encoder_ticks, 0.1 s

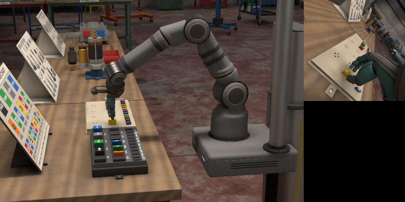R joints -7 22 -13 104 -39 58 107, 472 -131 37, 0 0 -100, 1 -100 0, 18, tips 12 24 104, 20 54 105, 6 54 105. Torso joints 444. Base. Camera 535 1672 628, -11 -95 -29, -99 12 -1
1967,2296,1904,3228,1609,2711,3263,18,12,24,104,20,54,105,6,54,105,444,0,0,2048

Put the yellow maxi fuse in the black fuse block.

1969,2309,1901,3237,1603,2688,3275,18,12,24,104,21,55,105,6,54,105,444,0,0,2048
